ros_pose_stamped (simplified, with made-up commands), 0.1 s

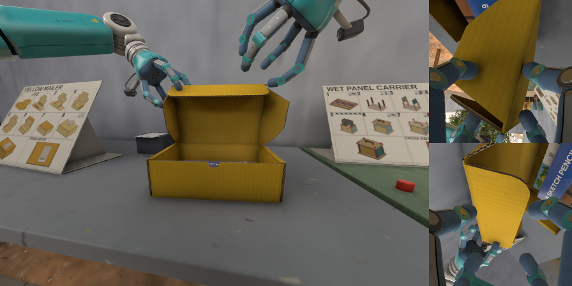R 454 -79 249, 62 49 -62, -74 63 -24, 62, tips 0 -38 123, 42 0 122, 0 37 123, -36 0 123. L 535 93 200, -21 -66 -72, 80 31 -52, 60, tips 0 36 123, 37 0 123, 0 -37 123, -36 0 123. Base. Head 0 12. Camera 171 0 162, 98 0 -21, 0 -100 0
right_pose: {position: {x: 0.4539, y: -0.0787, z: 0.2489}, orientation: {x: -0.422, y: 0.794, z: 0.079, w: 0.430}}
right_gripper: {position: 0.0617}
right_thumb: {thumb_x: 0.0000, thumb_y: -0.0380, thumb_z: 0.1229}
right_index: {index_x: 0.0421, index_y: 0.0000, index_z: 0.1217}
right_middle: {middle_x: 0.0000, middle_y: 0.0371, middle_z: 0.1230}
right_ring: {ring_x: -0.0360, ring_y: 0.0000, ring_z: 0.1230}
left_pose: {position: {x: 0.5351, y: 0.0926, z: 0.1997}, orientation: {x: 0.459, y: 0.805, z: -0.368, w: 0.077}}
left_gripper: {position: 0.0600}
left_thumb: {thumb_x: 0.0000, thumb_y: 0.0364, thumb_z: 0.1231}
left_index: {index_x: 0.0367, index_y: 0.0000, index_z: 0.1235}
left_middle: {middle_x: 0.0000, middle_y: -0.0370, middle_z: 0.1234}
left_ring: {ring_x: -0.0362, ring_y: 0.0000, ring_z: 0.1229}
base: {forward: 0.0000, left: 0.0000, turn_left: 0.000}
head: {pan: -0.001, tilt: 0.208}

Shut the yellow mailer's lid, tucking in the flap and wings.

right_pose: {position: {x: 0.4756, y: -0.1024, z: 0.2583}, orientation: {x: -0.433, y: 0.822, z: 0.183, w: 0.322}}
right_gripper: {position: 0.0620}
right_thumb: {thumb_x: 0.0000, thumb_y: -0.0382, thumb_z: 0.1230}
right_index: {index_x: 0.0382, index_y: 0.0000, index_z: 0.1230}
right_middle: {middle_x: 0.0000, middle_y: 0.0381, middle_z: 0.1230}
right_ring: {ring_x: -0.0373, ring_y: 0.0000, ring_z: 0.1229}
left_pose: {position: {x: 0.5368, y: 0.0945, z: 0.1967}, orientation: {x: 0.459, y: 0.806, z: -0.366, w: 0.077}}
left_gripper: {position: 0.0430}
left_thumb: {thumb_x: 0.0000, thumb_y: 0.0366, thumb_z: 0.1231}
left_index: {index_x: 0.0356, index_y: 0.0000, index_z: 0.1234}
left_middle: {middle_x: 0.0000, middle_y: -0.0240, middle_z: 0.1207}
left_ring: {ring_x: -0.0366, ring_y: 0.0000, ring_z: 0.1230}
base: {forward: -0.0002, left: 0.0000, turn_left: -0.001}
